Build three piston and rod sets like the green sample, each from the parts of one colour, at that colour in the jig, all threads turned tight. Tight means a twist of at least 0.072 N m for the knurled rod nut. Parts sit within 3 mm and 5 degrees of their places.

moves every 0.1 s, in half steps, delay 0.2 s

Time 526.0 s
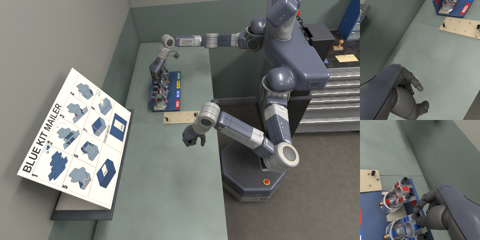C551 R448731522498600500426498432000t507540625i523557626m507545574r491541565l479540559e533702573 L500710387523597489586474457012t515473624i515435625m507457574r490460566l478461560e573687351

Rt508506498
hold
Rt504499500i499502500
Rt503496500i499505500
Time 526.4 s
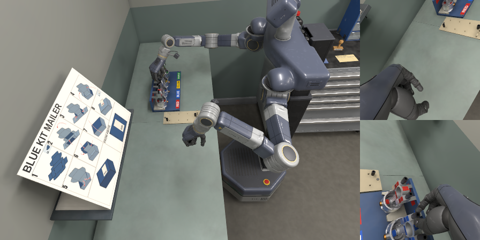C551 R448731522498600500426498432000t512536625i517559626m507545574r491541565l479540559e533703573 L500710387523597489586474457012t515473624i515435625m507457574r490460566l478461560e573687351

Rt502496500i499506500
Rt497497500i503504500
Rt491501500i508500500
Rt488504500i511496500
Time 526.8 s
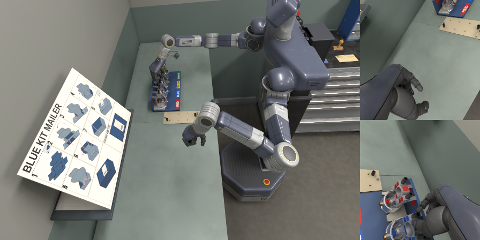C551 R448731522498600500426498432006t516533625i516563625m507545574r491541565l479540559e533703573 L500710387523597489586474457012t515473624i515435625m507457574r490460566l478461560e573687351

Rt490506500i509494500
Rt496507500i503494500
Rt503508499i498493499
Rt507509499i496492498
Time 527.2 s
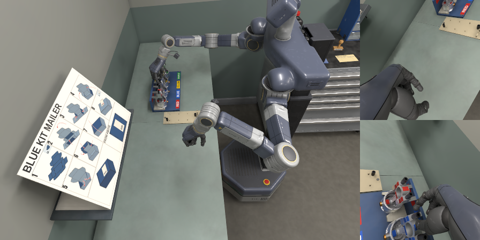C551 R448731522498600500426498432003t504535625i526561626m507545574r491541565l479540559e533703573 L500710387523597489586474457012t515473624i515435625m507457574r490460566l478461560e573687351

Rt507505500i496495499
hold
Rt506502500
Rt506503499i497497498
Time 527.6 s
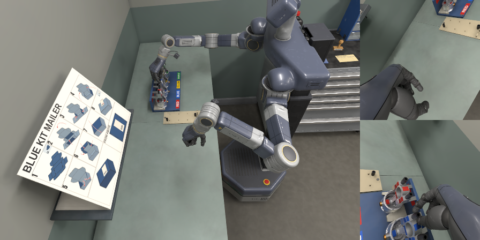C551 R448731522498600500426498432000t506542625i525556625m507545574r491541565l479540559e533703573 L500710387523597489586474457012t515473624i515435625m507457574r490460566l478461560e573687351

Rt507503498i496496498
Rt508503498i496496498
Rt508504498i496496498
Rt508505498i496495498
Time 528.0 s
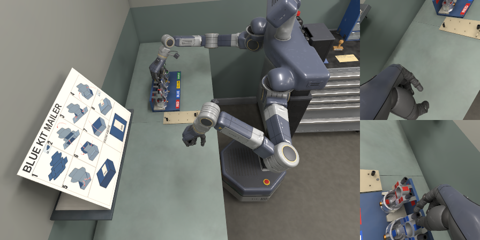C551 R448731522498600500426498432000t508539625i521558626m507545574r491541565l479540559e533702573 L500710387523597489586474457012t515473624i515435625m507457574r490460566l478461560e573687351

Rt508507498
Rt504500500i498502500
Rt503497500i500504500
Rt502495500i499506500
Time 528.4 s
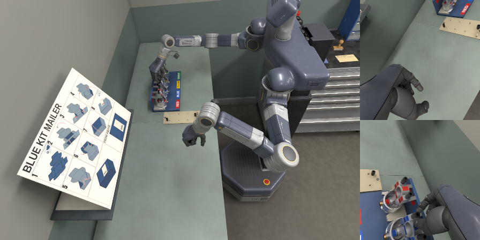C551 R448731522498600500426498432001t513536625i516559625m507545574r491541565l479540559e533703573 L500710387523597489586474457012t515473624i515435625m507457574r490460566l478461560e573687351

Rt499496500i501504500
Rt493499500i506501500
Rt489503500i511497500
Rt489506500i511495500
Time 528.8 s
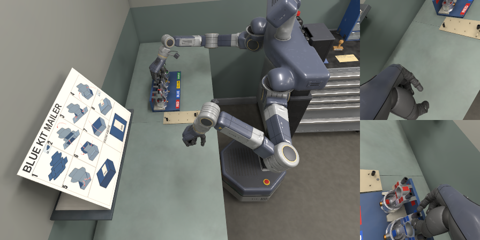C551 R448731522498600500426498432007t515532625i515564625m507545574r491541565l479540559e533703573 L500710387523597489586474457012t515473624i515435625m507457574r490460566l478461560e573687351

Rt494507500i506494500
Rt500508499i500493499
Rt505509499i496492499
Rt507508499i496492499
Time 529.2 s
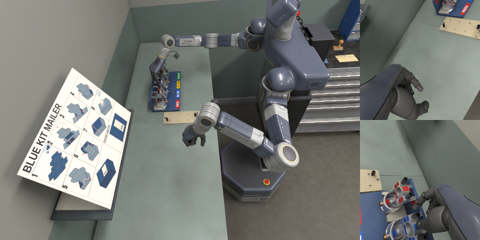C551 R448731522498600500426498432001t503536625i528560626m507545574r491541565l479540559e533703573 L500710387523597489586474457012t515473624i515435625m507457574r490460566l478461560e573687351

Rt506503500i496496499
Rt506502500
Rt507502499i497497498
Ri497497498
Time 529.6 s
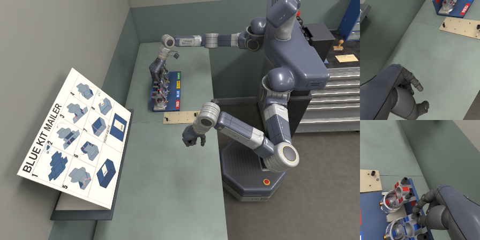C551 R448731522498600500426498432000t506542625i524556626m507545574r491541565l479540559e533702573 L500710387523597489586474457012t515473624i515435625m507457574r490460566l478461560e573687351

Rt508503498i496496498
Rt508504498i496496498
Rt508505498i496495498
Rt508506499
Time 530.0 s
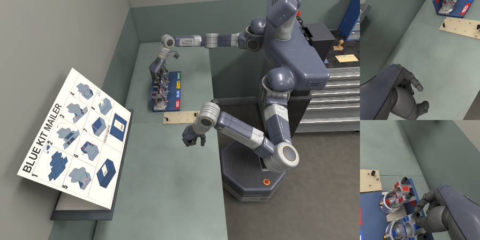C551 R448731522498600500426498432000t508539624i521558626m507545574r491541565l479540559e533703573 L500710387523597489586474457012t515473624i515435625m507457574r490460566l478461560e573687351

hold
Rt504498500i499503500
Rt503495500i499506501
Rt501495500i500505500
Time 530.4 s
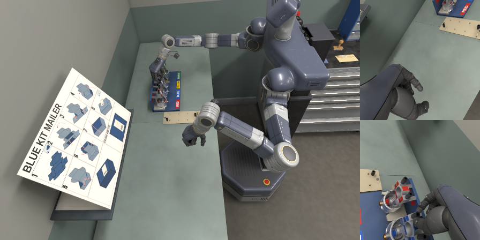C551 R448731522498600500426498432001t514536625i516559625m507545574r491541565l479540559e533703573 L500710387523597489586474457012t515473624i515435625m507457574r490460566l478461560e573687351

R503500500t496498500i504503500
Rt490502500i509499500
Rt488505500i511495500
Rt491507500i508494500
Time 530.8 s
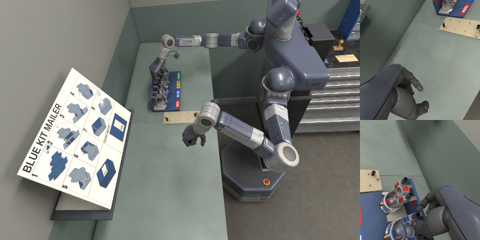C551 R448731522498600500426498432007t516532625i516564626m507545574r491541565l479540559e533703573 L500710387523597489586474457012t515473624i515435625m507457574r490460566l478461560e573687351

Rt497507499i502493499
Rt504508499i497493499
Rt507508499i495492498
Rt507504500i497495499
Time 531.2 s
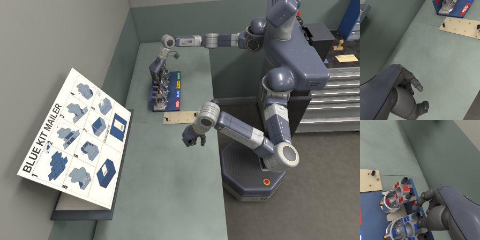C551 R448731522498600500426498432000t503538625i527558626m507545574r491541565l479540559e533703573 L500710387523597489586474457012t515473624i515435625m507457574r490460566l478461560e573687351

Rt506503500i497496499
hold
Rt507503499i497496498
Rt508503499i496496498
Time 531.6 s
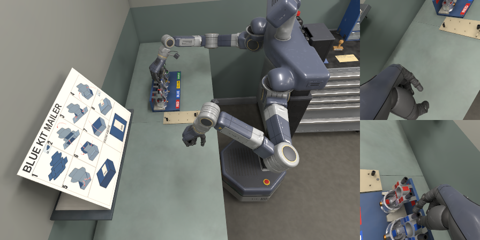C551 R448731522498600500426498432000t506541625i524556626m507545574r491541565l479540559e533703573 L500710387523597489586474457012t515473624i515435625m507457574r490460566l478461560e573687351

Rt508503498i495496498
Rt509504498
Ri497495498
Rt507506498
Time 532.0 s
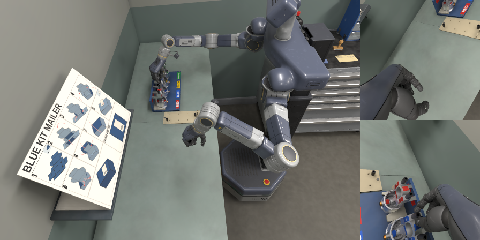C551 R448731522498600500426498432000t509538625i520558626m507545574r491541565l479540559e533703573 L500710387523597489586474457012t515473624i515435625m507457574r490460566l478461560e573687351

Rt503499500i498502500
Rt503496500i499505500
Rt502495500i499505500
Rt498497500i502504500
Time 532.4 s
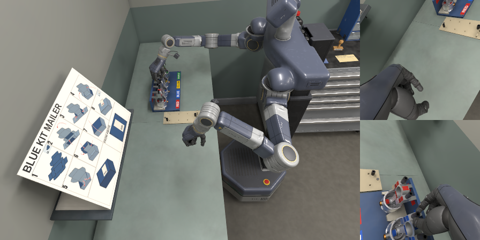C551 R448731522498600500426498432001t514536625i516560626m507545574r491541565l479540559e533703574 L500710387523597489586474457012t515473624i515435625m507457574r490460566l478461560e573687351

Rt492500500i507501500
Rt488504500i511497500
Rt489506500i510494500
Rt495507500i505493500
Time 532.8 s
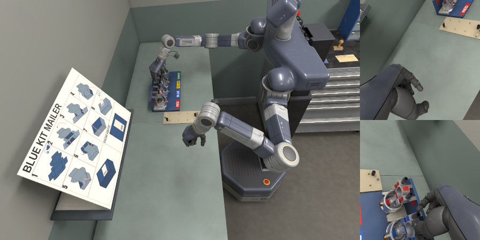C551 R448731522498600500426498432008t514532625i516564626m507545574r491541565l479540559e533703573 L500710387523597489586474457012t515473624i515435625m507457574r490460566l478461560e573687351

Rt502508499i499493499
Rt507509499i496492498
Rt508505500i496494499
Rt506503500i497496499
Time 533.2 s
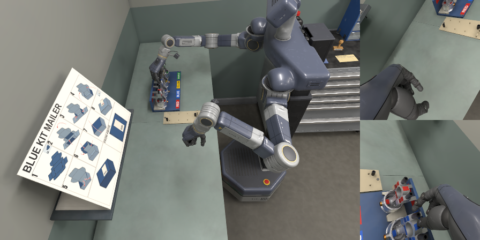C551 R448731522498600500426498432000t503539625i527557626m507545574r491541565l479540559e533703573 L500710387523597489586474457012t515473624i515435625m507457574r490460566l478461560e573687351

Ri497496499
Rt506503499i497497498
Rt507503499i496497498
Rt508503498i496496498
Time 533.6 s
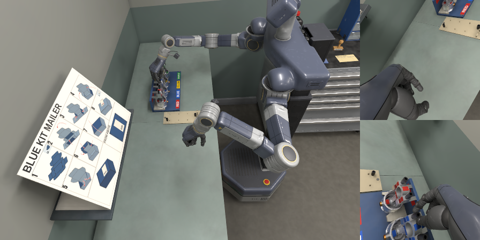C551 R448731522498600500426498432000t506540625i524556626m507545574r491541565l479540559e533703573 L500710387523597489586474457012t515473624i515435625m507457574r490460566l478461560e573687351

Rt509504498i496496498
Ri496495498
Rt508506498
Rt504499500i498501500
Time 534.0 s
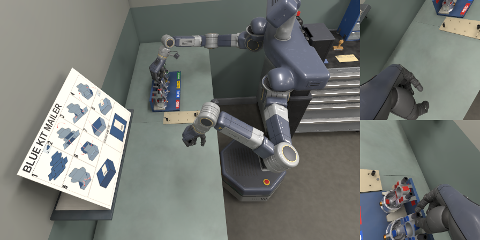C551 R448731522498600500426498432000t510537625i519559626m507545574r491541565l479540559e533703573 L500710387523597489586474457012t515473624i515435625m507457574r490460566l478461560e573687351

Rt503498500i499503500
Rt502496500i499505500
Rt500497500i501504500
Rt494498500i505502500
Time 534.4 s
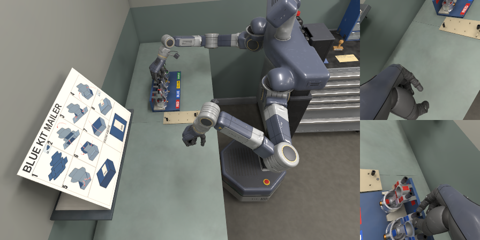C551 R448731522498600500426498432003t515535625i515561626m507545574r491541565l479540559e533703574 L500710387523597489586474457012t515473624i515435625m507457574r490460566l478461560e573687351

Rt489502500i510498500
Rt488505500i511495500
Rt492507500i507494500
Rt499507499i501494499
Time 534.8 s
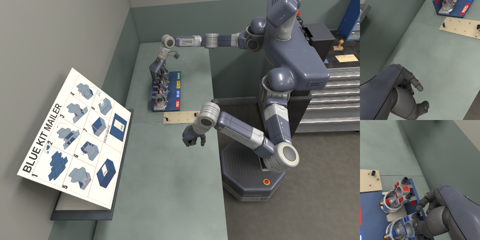C551 R448731522498600500426498432007t510532625i521564626m507545574r491541565l479540559e533703573 L500710387523597489586474457012t515473624i515435625m507457574r490460566l478461560e573687351

Rt505508499i497493499
Rt507508499i495492498
Rt506504500i496495499
Rt506503500i497496499
